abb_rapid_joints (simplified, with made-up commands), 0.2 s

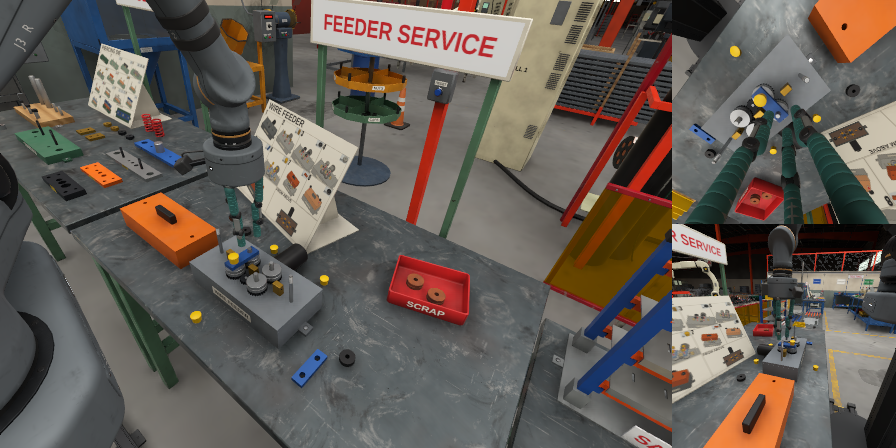R joints -71 63 35 116 -9 33 -6, 444 197 957, 1 -1 -100, -12 99 -1, 32. Torso joints 847. Base. Camera 178 -286 1385, 60 53 -60, 70 -71 7
MoveAbsJ [-71.2,62.6,35.0,116.5,-9.2,32.8,-6.0], v10, fine, tool0;
g_MoveTo 32.2;
Set_torso [847.3];
Set_base [0.0,0.0,0.0];

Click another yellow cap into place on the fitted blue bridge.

MoveAbsJ [-66.7,55.8,42.3,105.8,-9.2,36.6,-5.7], v300, fine, tool0;
Set_base [0.0,-0.1,0.0];
